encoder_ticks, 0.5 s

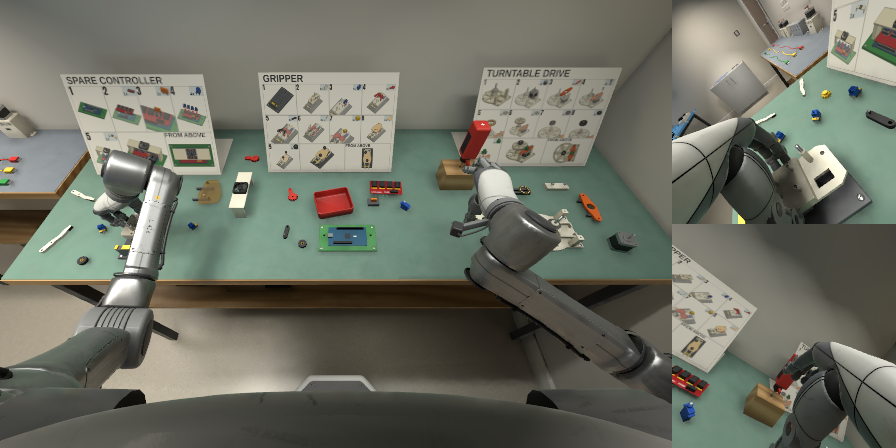R joints 4 49 -34 134 -18 -71 69, 551 -306 1041, 49 -8 -87, 86 -14 50, 104, tips 9 -10 133, 25 112 135, 6 113 135, -11 113 131. L joints 20 25 3 83 -14 -102 80, 573 560 903, -2 0 -100, -2 -100 0, 53, tips 12 -11 134, 25 -80 135, 6 -80 136, -11 -47 60. Torso joints 843. Base. Head 0 55. Camera 127 0 1530, 57 0 -82, 0 -100 0
2097,2607,1665,3568,1843,1239,2829,104,9,-10,133,25,112,135,6,113,135,-11,113,131,2277,2327,2082,2995,1884,891,2960,53,12,-11,134,25,-80,135,6,-80,136,-11,-47,60,843,0,0,2048,2049,2673

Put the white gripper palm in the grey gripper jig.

2097,2606,1665,3568,1843,1239,2829,104,9,-10,133,25,112,135,7,113,135,-11,113,131,2270,2323,2081,2992,1882,901,2965,38,11,-32,132,25,-71,134,6,-69,133,-11,-47,60,843,0,0,2048,2050,2673
